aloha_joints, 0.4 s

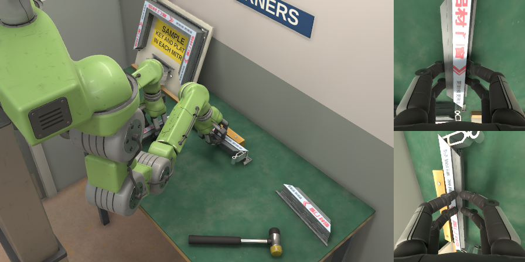R joints -29 -4 49 57 141 94 0, 565 16 59, 42 1 -91, -91 -1 -42, 3, tips 18 -10 147, 18 8 146, -18 10 146, -18 -10 147. L joints 1 -25 60 66 44 -127 -46, 437 208 29, 0 1 -100, -1 100 1, 14, tips 19 14 145, 18 -16 146, -18 -16 146, -18 14 146. Torso joints 789. Base. Camera -201 -809 1119, 47 57 -68, 77 -63 0
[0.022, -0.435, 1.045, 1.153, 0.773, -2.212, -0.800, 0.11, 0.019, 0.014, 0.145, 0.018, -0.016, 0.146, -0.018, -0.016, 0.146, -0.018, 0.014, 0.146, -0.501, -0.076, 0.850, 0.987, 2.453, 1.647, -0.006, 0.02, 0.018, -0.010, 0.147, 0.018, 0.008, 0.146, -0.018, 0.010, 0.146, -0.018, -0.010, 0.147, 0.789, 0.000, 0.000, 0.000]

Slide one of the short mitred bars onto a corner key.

[0.027, -0.431, 1.030, 1.157, 0.766, -2.189, -0.820, 0.00, 0.019, -0.010, 0.133, 0.018, 0.022, 0.126, -0.018, 0.020, 0.125, -0.018, -0.022, 0.124, -0.497, -0.056, 0.830, 0.971, 2.454, 1.621, 0.010, 0.02, 0.018, -0.010, 0.147, 0.018, 0.008, 0.147, -0.018, 0.002, 0.144, -0.018, -0.010, 0.147, 0.789, 0.000, 0.000, 0.000]
